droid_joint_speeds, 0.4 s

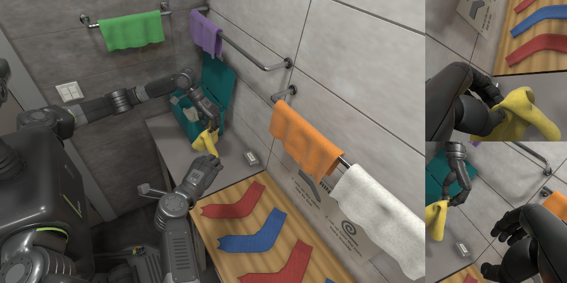R joints 101 59 -104 137 -160 40 -100, 426 -70 1144, 45 36 -82, 65 50 57, 41, tips 14 19 125, 21 75 126, 4 75 126, -12 76 121, -28 78 109. L joints 64 37 -44 84 77 -80 -22, 554 179 1064, 0 0 -100, -56 83 0, 4, tips 13 -39 123, 20 -58 125, 4 -58 126, -13 -53 122, -27 -55 109. Torso joints 370. Base. Camera 250 -476 1755, 30 61 -73, 90 -44 0

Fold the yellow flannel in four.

[0.00, 0.00, 0.00, 0.00, 0.00, 0.00, 0.00, 0.57, 0.000, 0.000, 0.000, 0.000, 0.000, 0.000, 0.000, 0.000, 0.000, 0.000, 0.000, 0.000, 0.000, 0.000, 0.000, -0.14, 0.28, 0.06, 0.52, -0.28, 0.02, 0.80, 1.00, 0.000, 0.000, 0.000, 0.000, 0.000, 0.000, 0.000, 0.000, 0.000, 0.000, 0.000, 0.000, 0.000, 0.000, 0.000, 0.000, 0.000, 0.000, 0.000]
